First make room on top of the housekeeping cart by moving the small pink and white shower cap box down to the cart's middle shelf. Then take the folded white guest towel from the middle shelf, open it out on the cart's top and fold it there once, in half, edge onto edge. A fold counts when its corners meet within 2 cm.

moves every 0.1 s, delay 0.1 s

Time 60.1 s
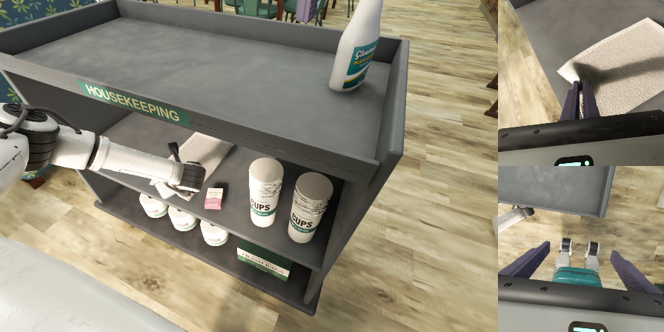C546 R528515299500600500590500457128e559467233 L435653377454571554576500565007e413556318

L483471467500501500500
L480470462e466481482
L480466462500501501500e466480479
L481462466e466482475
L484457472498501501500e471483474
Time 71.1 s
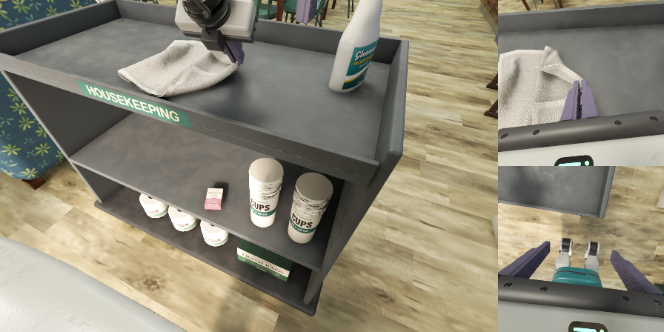C546 R528515299501600500590500457128e559467233 L496558390519571568596500473004e414504314

L528510486
L522512489
L515514493
L508509497
L503503499
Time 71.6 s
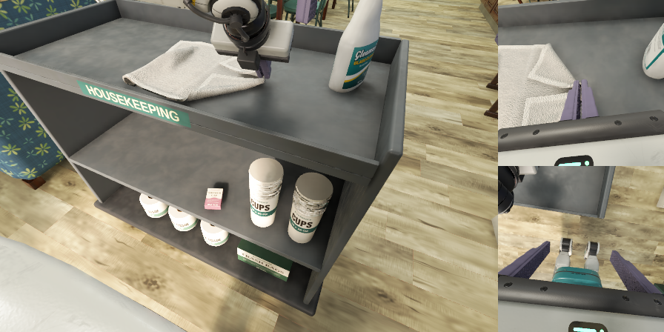C546 R528515299500600500590500457128e559467233 L509564383519571568596500473004e425503318

hold
hold
L496500501500500500513
L492500502500500500530
L491500503
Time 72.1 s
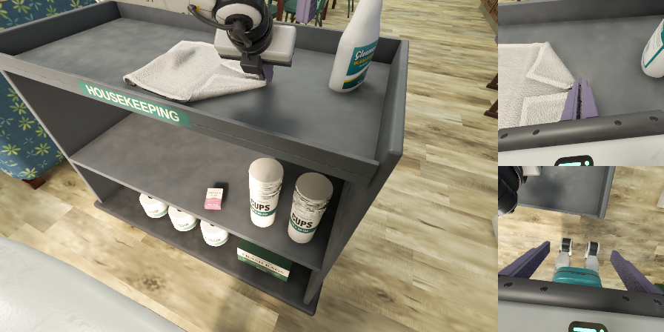C546 R528515299500600500590500457128e559467233 L510565383519571568596500473004e425503318

L492498502e494497497
L495488501
L498477500
L493472501
L484471502500500500512
